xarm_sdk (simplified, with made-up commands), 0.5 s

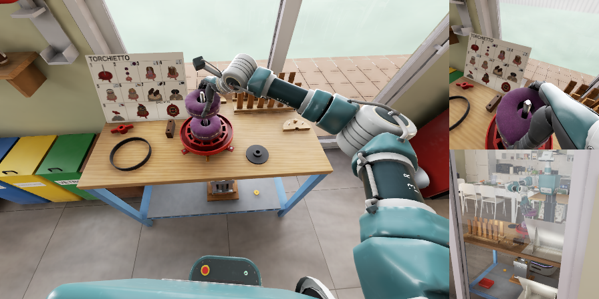R 619 115 223, -11 47 -87, 98 21 -1, 96, tips 14 -17 119, 21 121 114, 4 122 115, -13 118 115, -28 114 95. Base. Camera 128 2 633, 58 4 -82, 6 -100 0
arm.set_servo_cartesian([618.7, 115.3, 223.0, -179.5, -29.0, 102.0])
arm.set_gripper_position(850)
arm.move_thumb(14.5, -16.7, 118.7)
arm.move_index(21.1, 121.0, 113.9)
arm.move_middle(3.9, 122.3, 114.7)
arm.move_ring(-13.1, 118.3, 114.8)
arm.move_little(-28.1, 113.6, 95.5)
base.move(0.0, 0.0, 0.0)

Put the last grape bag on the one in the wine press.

arm.set_servo_cartesian([619.4, 115.7, 161.7, -179.7, -29.0, 102.0])
arm.move_thumb(16.0, 12.3, 124.7)
arm.move_index(20.3, 103.7, 120.5)
arm.move_middle(3.6, 110.6, 118.2)
arm.move_ring(-11.1, 109.6, 117.8)
arm.move_little(-28.2, 113.6, 95.7)
